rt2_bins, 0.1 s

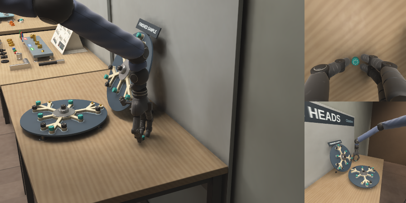R 613 -805 22, 2 0 -100, 96 27 2, 28, tips 0 -26 176, 15 24 178, -15 25 178. Base. Camera -594 -1781 822, 73 56 -39, 60 -80 -2

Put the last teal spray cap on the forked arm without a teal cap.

0 128 128 128 128 128 128 221 128 128 128 128 127 128 128 128 128 128 128 128
